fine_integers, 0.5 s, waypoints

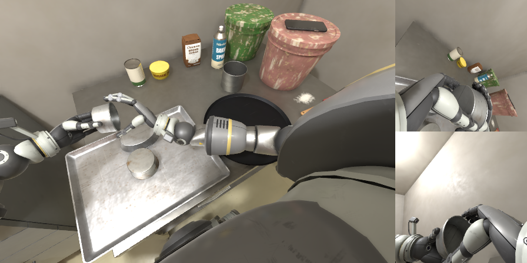R 560 16 210, 23 97 0, 75 -17 64, 81, tips 13 -13 102, 17 90 104, 3 90 105, -10 92 101, -24 89 85. L 572 46 210, -23 -97 0, -87 20 46, 69, tips 13 2 106, 17 -80 106, 3 -81 106, -11 -77 103, -23 -78 91. Camera 198 -36 563, 47 -29 -83, -52 -86 0
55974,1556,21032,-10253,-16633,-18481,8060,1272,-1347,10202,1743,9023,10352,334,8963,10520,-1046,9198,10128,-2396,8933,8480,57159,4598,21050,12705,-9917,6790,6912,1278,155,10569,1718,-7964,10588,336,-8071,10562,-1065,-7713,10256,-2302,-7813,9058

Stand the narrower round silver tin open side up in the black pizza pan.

56164,2257,21030,-10270,-16641,-18468,8060,1275,-1156,10238,1738,8202,10560,337,8002,10489,-1039,8187,10229,-2330,8243,8914,57183,4636,21049,12706,-9918,6791,5386,1315,-1353,10746,1639,-7093,10679,337,-7488,10550,-1040,-7587,10260,-2309,-7839,9018
